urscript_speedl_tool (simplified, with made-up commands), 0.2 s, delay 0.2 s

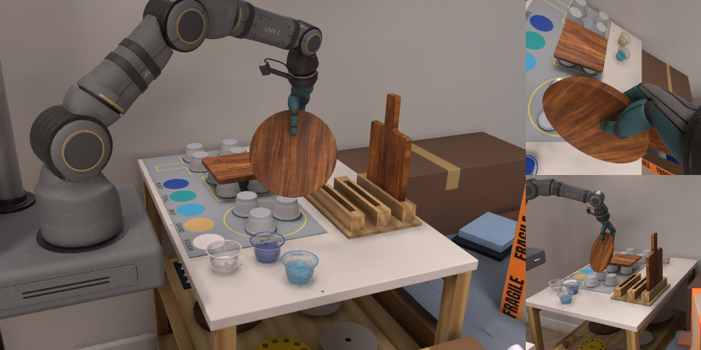R 75 385 1185, -8 94 -34, 19 35 92, 9, tips 13 27 104, 20 48 105, 7 48 105. Base. Camera 616, 0 38 92, 100 0 0

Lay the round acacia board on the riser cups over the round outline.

speedl(in_tool([0.077, 0.015, 0.047, 0.50, -0.41, -0.70]), a=5)
rq_move(255)
set_thumb([0.000, 0.000, 0.000])
set_index([0.000, 0.000, 0.000])
set_middle([0.000, 0.000, 0.000])
set_base([0.000, 0.000, 0.00])
